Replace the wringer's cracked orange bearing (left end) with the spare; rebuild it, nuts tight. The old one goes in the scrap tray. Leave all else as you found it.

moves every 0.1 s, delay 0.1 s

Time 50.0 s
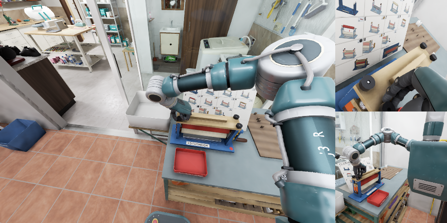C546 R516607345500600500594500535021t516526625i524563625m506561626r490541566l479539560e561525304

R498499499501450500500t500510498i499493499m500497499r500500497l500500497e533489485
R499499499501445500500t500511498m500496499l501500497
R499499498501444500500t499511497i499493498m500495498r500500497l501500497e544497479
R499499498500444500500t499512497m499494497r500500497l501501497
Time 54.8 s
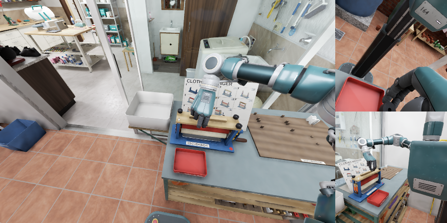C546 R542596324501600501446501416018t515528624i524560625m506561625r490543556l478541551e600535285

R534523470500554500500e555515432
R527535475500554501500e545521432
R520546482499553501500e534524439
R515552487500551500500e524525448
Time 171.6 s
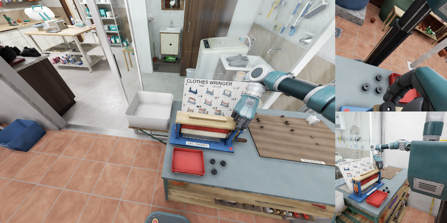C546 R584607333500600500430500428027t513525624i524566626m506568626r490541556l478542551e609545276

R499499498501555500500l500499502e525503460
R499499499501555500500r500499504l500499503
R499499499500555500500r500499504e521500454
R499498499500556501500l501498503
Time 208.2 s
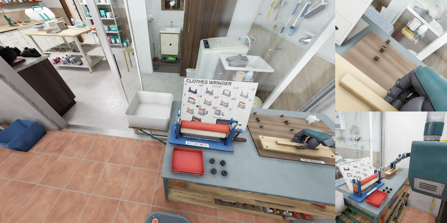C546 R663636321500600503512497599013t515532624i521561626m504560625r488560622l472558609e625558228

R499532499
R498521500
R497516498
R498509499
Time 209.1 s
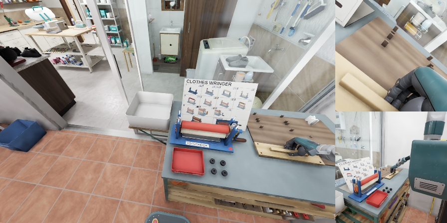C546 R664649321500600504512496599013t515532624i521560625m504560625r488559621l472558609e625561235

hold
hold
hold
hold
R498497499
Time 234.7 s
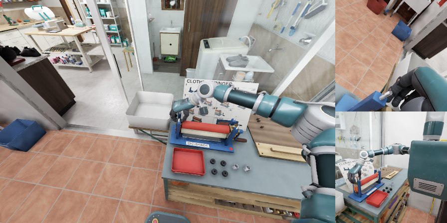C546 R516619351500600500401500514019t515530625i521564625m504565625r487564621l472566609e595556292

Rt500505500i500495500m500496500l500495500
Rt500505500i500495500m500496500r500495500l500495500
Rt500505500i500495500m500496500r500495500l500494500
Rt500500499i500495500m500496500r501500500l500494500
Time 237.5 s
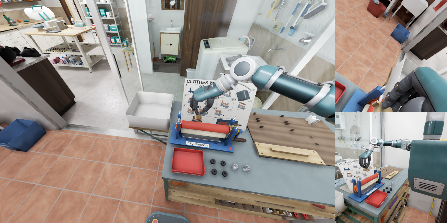C546 R540592337499600501401499515004t515535624i521554626m504555625r487560621l472557609e612546271

R548500472t501510497i499492497
R548500472500499499500t502511497m500496498r501499500
R548500471e517503456
R548500471
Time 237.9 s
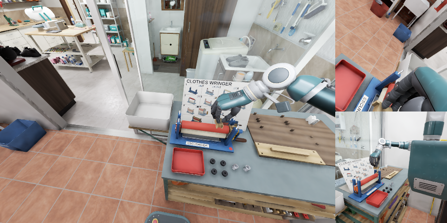C546 R561592325500600501401500514004t515535624i521553626m504555625r488559621l472557609e621549253

R547501471500500500500
R547504472
R546512473t501509497
R543521475t501510497
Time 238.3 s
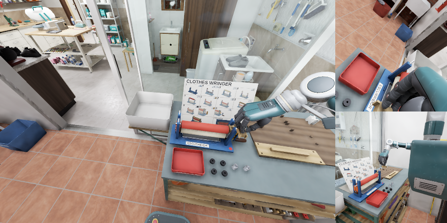C546 R580595314499600501401499514004t515536624i521553626m503555625r488559621l472557609e625552236

R538531477t501509497
R534538480t501507498i499494498m501497499
R530542482
R529544483500499499500
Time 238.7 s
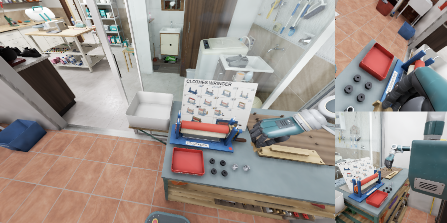C546 R595610306499600501401499514004t515535624i521553626m504555625r488559621l472557609e625555226

R528545483
R527545483
R524544485
R518544488t502509497i499493497
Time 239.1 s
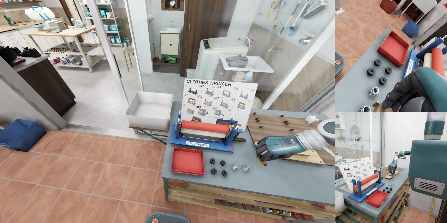C546 R607629299499600501401499513004t515535624i521553626m504556625r488559621l472557609e625556223

R509543493t502508498
R502541497
R499532500t502509497
R498521500t502511497i500492497e501502512
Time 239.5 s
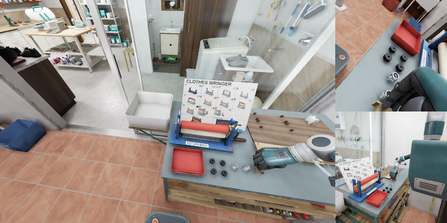C546 R610645298499600500401499513004t515535624i521553625m504555625r488559621l472557609e625559228

R498513499t502512496
R499508499t501507498i500494498
R499505498
Rt501508498
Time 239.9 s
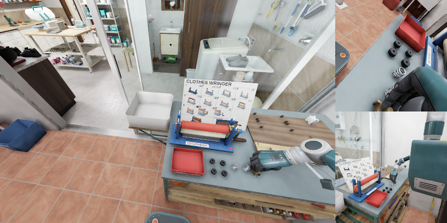C546 R610649298500600501401499513003t515535624i522551625m504555625r488559621l472557609e625559230

Rt501509497i499495498
Rt501511497i499494498m500496498
R499499499
hold
Rt501511497i499493498m501494498
Ri499493497
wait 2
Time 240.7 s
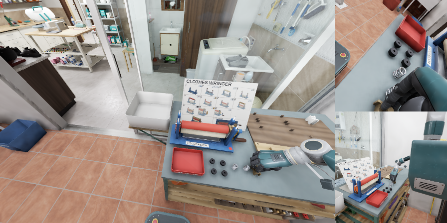C546 R610649298500600501401500513002t515536624i521550625m504556626r488559621l472557609e625559230

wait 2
Rt501510497i499495498
Rt500505499i500498499m500497499
R498500500t500499500i500501500m500501500
R498501500t500499500r500501500l500501500
Rt500498500i500502500m500502500r500502500l500502500
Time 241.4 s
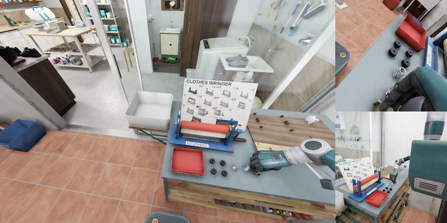C546 R610649298500600501401500513005t515534625i521551625m504557626r488559621l472557609e625559230

R499500499t500498500i500503500m500503500r500503500l500503500
Rt500496500i500504500m500505500r500505500l500505500
Rt500493500i500514500m500510500r500508500l500509500
Rt500495500i500515500m500510500r500506500
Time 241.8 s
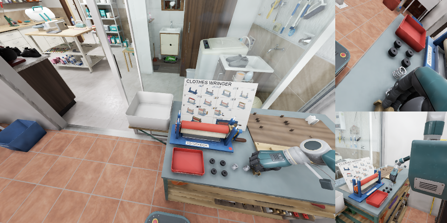C546 R610649298500600501401500513013t515530625i521556625m504561625r488564621l472563609e625559230

Rt500498500i499515500m500509500r500502500
Ri499505500m500503500
R499494499i500499501
R499486499i500496501m500498500
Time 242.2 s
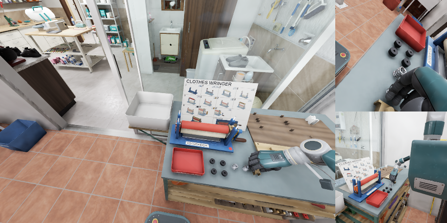C546 R610649298500600501401500513026t515528625i521569625m504569625r488566621l472568609e625559230

R498474500m500497500
R497463501
R494454506
R491450512500501500500
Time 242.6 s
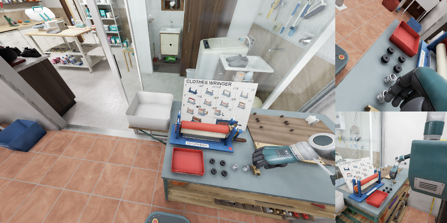C546 R609635299500600501401500513023t515528625i521566626m504566625r488566621l472568609e625557225

R488448517
R487448519
R486449520
R485451521
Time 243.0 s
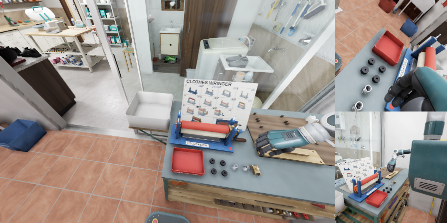C546 R604614307500600501401500514023t515528625i521566626m504566625r488566621l472568609e625555227

R482456526500501500500
R478463533
R474475540
R471486544500501500500
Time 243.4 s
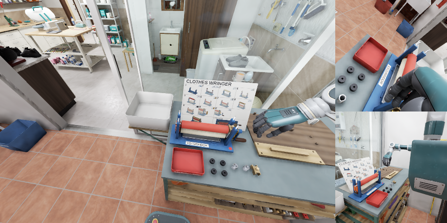C546 R596599320500600501401500514023t515528625i521566626m504566625r488566621l472568609e624553240

R471495544500501500500e489489545
R473500541
R479507532
R486516519
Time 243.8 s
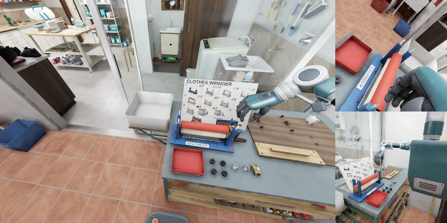C546 R586599337500600500401500515023t515528625i521566626m504566625r488566621l472568609e620550257

R494527507
R498536501501501500500
R499536499
R498529499
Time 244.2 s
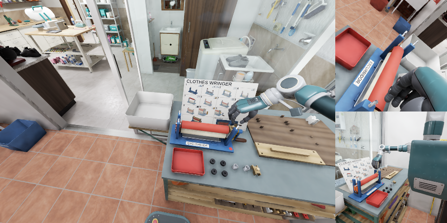C546 R585612340500600501401500516023t515528625i521566626m504566625r488566621l472568609e619555259

R498521499
R498516499e499503503
R499510499500500500500
hold
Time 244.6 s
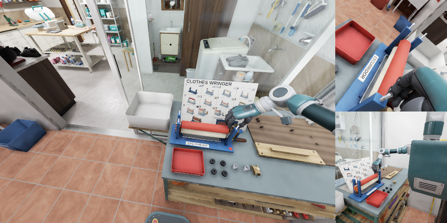C546 R585619340500600501401500516023t515528625i521566626m504566625r488566621l472568609e619556260

hold
hold
R499500500t500504500i500495500m500496500r499497501l500496500
R499500501499499499500t500505500i500494500m500495500r499496501l500495500
Rt500505500i500493500m500495500r500496500
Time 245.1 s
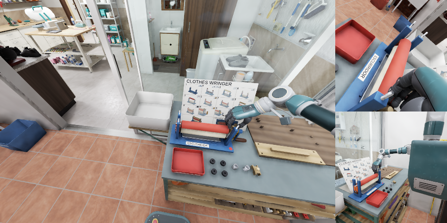C546 R585619340500600500401500515017t515530625i521562626m504563625r487564622l472565609e618557261

Rt500505500i500493500m500495500r500494500l500495500
Rt500505500i500493500m500495500r500494500l500495500
Rt500505500i500493500m500495500l500495500
Rt500501500i500498499m500495500r500500499l500495500
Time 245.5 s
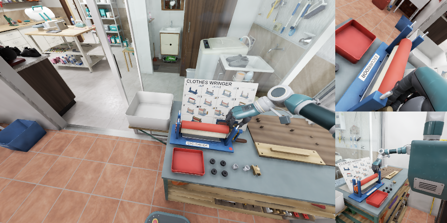C546 R585619340500600500401500515007t515534625i521556627m504557625r487560623l472560609e618556261

R499500499t500500499i500499499m500495500l501500500
Rt500506499i500493498m500499500r501498499l501499500
Rt501513497i500493498m500500499r501499500
Rt501518495i499492497m500500498
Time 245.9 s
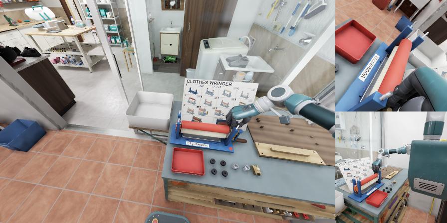C546 R585619340500600500401500515005t515534625i521553626m504555626r488560622l472559609e618556261

R499499499t501518494i499492497m500498498r500498499
R499494499i499490496
R499489499t501514495m500496498r500497499l501498499
R499483499
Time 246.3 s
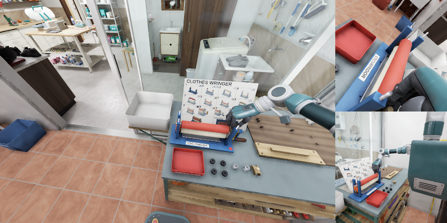C546 R585618340501600499401501515002t515537625i522552626m504557625r487560622l472559610e618556261

R499478499
R498472499t502513496i498493498m501494498l500501500
R498468499
R498466500
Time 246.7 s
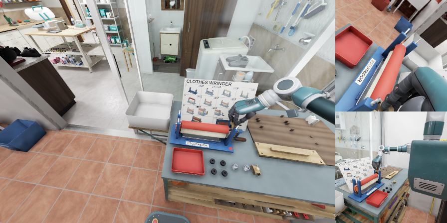C546 R585607340500600500401500515002t515538624i521551626m503558626r488557621l473558609e619553260

R499466499m501492496e499487501
R501468496
R504472492
R514482482t503513496m501494498
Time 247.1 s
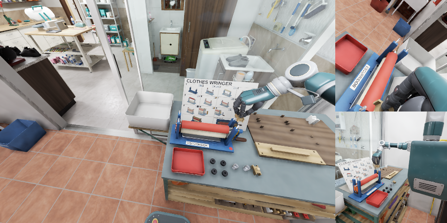C546 R586594339500600500401500515001t514537624i521551626m503557626r488557621l473559609e619548258

R523491471
R531501463500499500500
R534507460m501492496
R533517461
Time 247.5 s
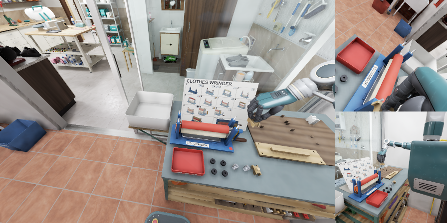C546 R598593326500600500401500514000t516539624i521550625m504558626r488557621l473559609e623550245

R530525463t500511496i500496498m501491495
R527533467500499500500
R525538470e502506476
R523541472m500492497e502504480
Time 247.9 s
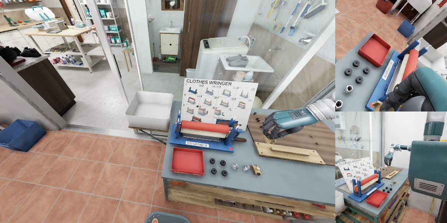C546 R610607312500600500401500513000t516539624i521550625m504558626r488557621l473559609e625554233

R523542472
R523542472m501491496
R522542473500499499500t499510496m501490495
R518541477
